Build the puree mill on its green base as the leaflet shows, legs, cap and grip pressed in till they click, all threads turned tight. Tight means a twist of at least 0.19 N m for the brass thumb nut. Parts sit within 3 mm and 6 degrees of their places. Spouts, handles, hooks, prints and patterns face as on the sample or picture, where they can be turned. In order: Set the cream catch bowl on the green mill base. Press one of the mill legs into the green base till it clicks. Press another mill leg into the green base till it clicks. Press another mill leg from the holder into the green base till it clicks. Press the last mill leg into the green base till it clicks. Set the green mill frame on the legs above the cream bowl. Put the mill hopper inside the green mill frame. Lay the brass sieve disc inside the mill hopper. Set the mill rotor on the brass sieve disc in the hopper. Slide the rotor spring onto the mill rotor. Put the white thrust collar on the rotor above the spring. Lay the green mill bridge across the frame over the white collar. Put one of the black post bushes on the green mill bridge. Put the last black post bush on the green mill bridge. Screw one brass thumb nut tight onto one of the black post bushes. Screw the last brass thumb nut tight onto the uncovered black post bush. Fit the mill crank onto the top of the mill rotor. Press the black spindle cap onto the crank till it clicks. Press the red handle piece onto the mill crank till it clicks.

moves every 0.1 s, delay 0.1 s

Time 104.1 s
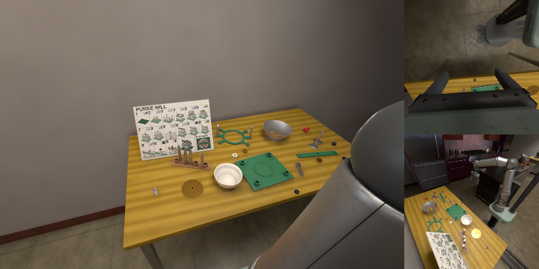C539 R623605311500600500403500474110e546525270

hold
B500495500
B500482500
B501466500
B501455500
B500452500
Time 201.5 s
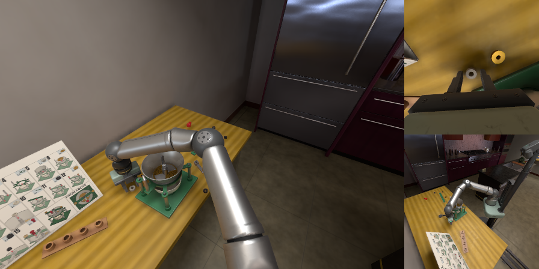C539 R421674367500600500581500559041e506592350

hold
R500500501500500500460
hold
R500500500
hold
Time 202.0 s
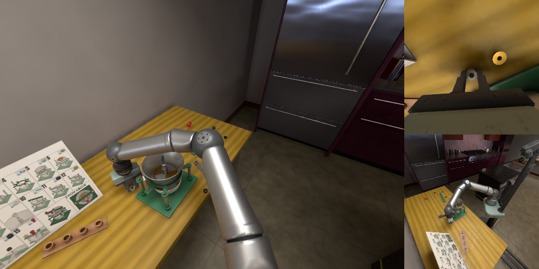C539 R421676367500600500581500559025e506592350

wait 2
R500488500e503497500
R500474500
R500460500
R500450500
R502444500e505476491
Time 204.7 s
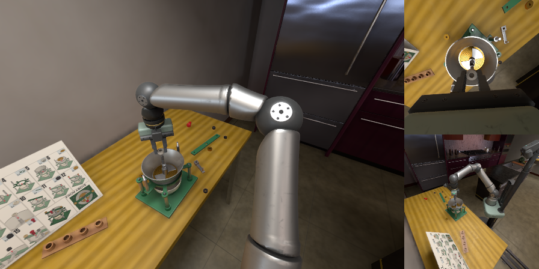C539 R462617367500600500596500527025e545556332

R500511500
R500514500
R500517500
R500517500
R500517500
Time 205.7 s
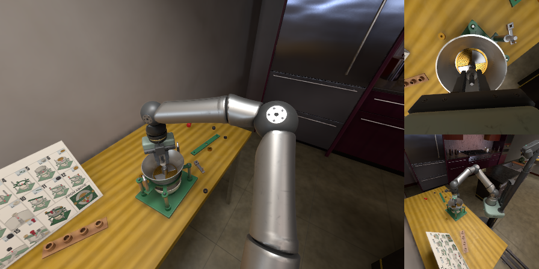C539 R462633367500600500596500527024e546561335

R500500500500500500513
R500498500
R500489500
R500479500e501496496
R500470500
R501466502
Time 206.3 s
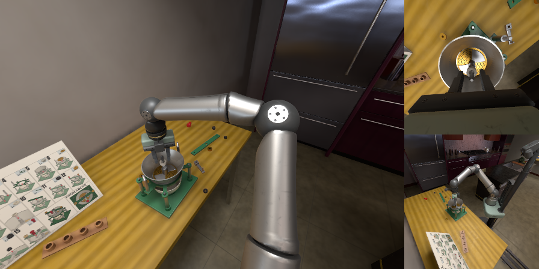C539 R462628367500600500596500527037e546559334

R505470508500503500500
R510480517500507500500
R515493525500510500500
R519505531500512500500
R523511539500515500500
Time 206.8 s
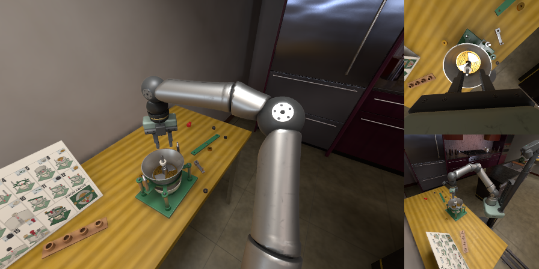C539 R466615374500600500598500518037e546556331

R526513544500517500500e504514511
R527514545500517500500e503517513
R527514546500517500500e500516512
R527513546500518500500e497517513
R527513546501518499500e495518514
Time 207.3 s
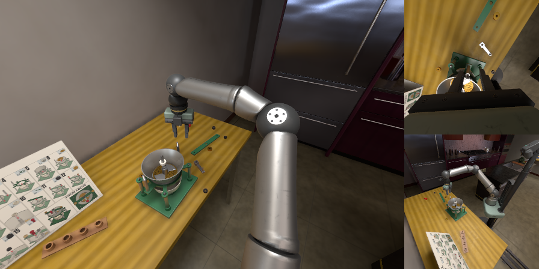C539 R480622397499600500599501486037e548564337

R527514546501517499500
R527514545500517500500
R527515545500518500500
R527516544501518500500
R525523541501516500500
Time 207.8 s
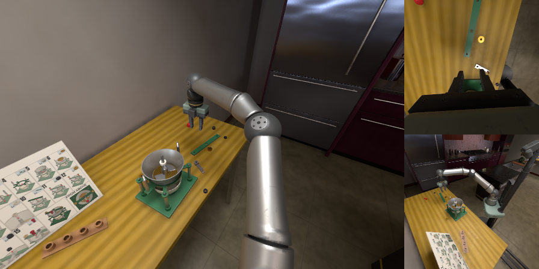C539 R496630423500600499589500454037e542576346

R523532538501514500500
R518543531501512499500
R513551523500509499500
R507552514500505500500
R502549508501502500500
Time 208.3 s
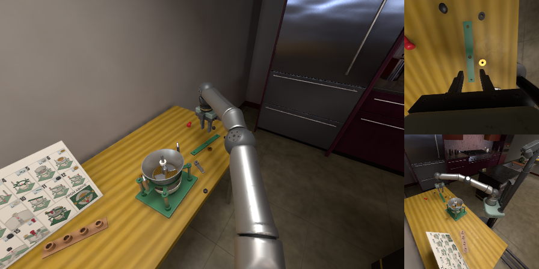C539 R508649441500600499574500433037e530597354

R501536504
R499523502
R499511500
hold
hold
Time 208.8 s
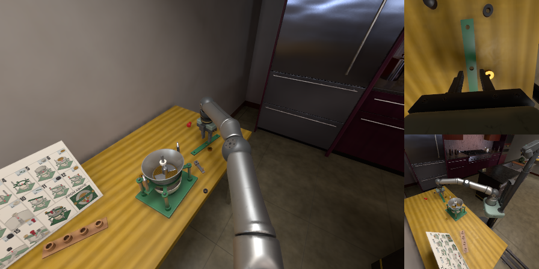C539 R508667443500600500573500431037e531605356

hold
R500511501
R500521501e501514502
R500522500
R500516500
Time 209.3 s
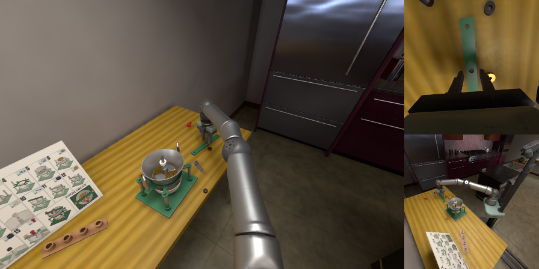C539 R508670443500600500573500431037e531608356

R500508500
hold
hold
R500500500500500500463
hold
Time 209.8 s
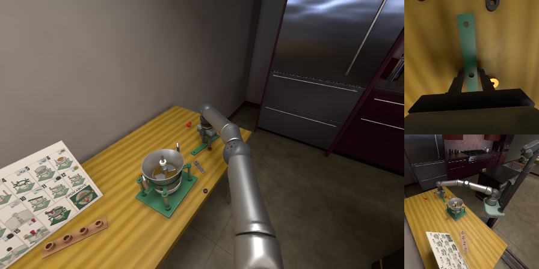C539 R508676443500600500573500431037e532610356

hold
hold
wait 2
R500488500
R500474498
R501458495
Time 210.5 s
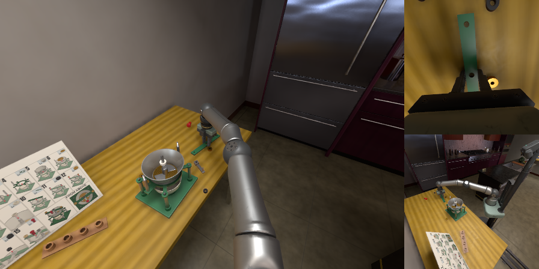C539 R508674443500600500573500431028e532609356

R502447492
R501441491
R500441492
R499441493e493478494
R496441490e491480494
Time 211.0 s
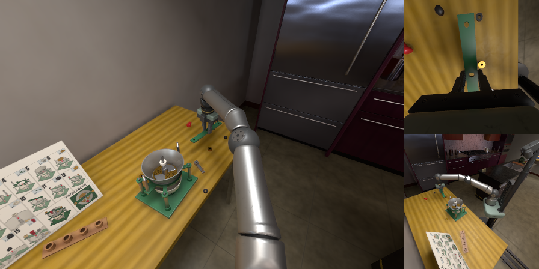C539 R509646440500600500573500431028e535592353

R491445484500499500500
R485451478500498500500
R480461471499497500500
R475473465499496500500
R471484459500495500500
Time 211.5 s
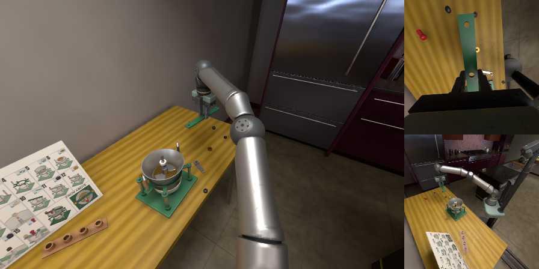C539 R502618429500600500575500433028e535577347

R470492455500496500500
R469497454500496501500e517477483
R468500453499495501500
R469500452499495500500
R468500450500496500500
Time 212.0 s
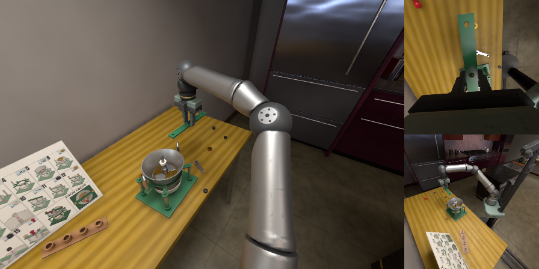C539 R485613405500600500580500440028e544562336

R469500450500496501500
R470499450499496501500
R471499452499496500500e497487488
R474500456500496500500
R480500467499497500500
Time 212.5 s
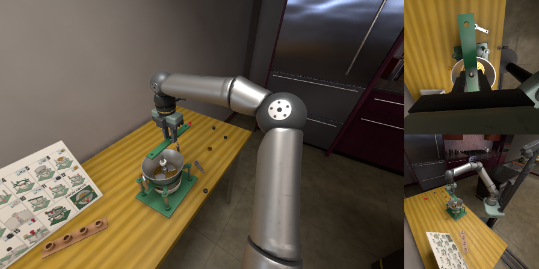C539 R469613378500600500585500447028e544551327

R487499478499498500500
R493500490
hold
hold
hold
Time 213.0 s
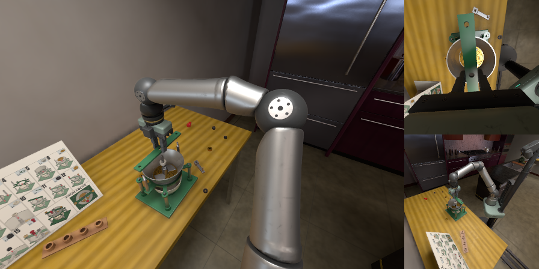C539 R462614367500600500586500450028e542549325

R500509500500499501500
R500518500
R501518501
R500512500
R500511500
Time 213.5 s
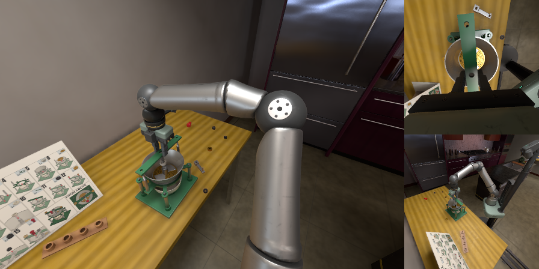C539 R462620367499600500587500450028e542550326

R500513500
R500515500
R500515500e501507507
R500513500
R500509500
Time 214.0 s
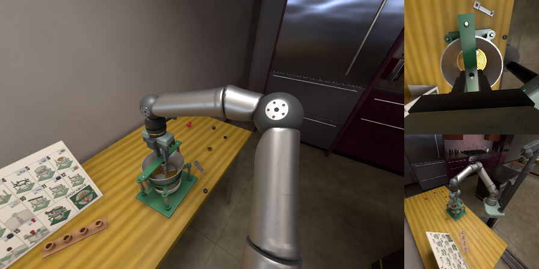C539 R462627367499600500587500450028e543553329

R500504499
hold
R500500500499500500500
hold
hold
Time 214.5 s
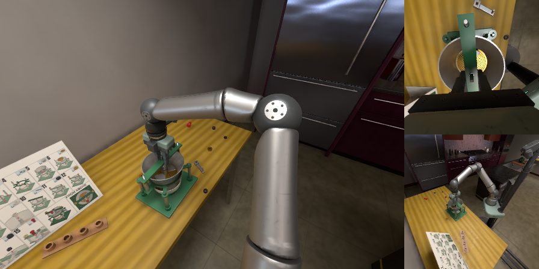C539 R462630367500600500587500450028e542553329

R500500500500500500513
R500498500
R500487500
R500475500
R502468500
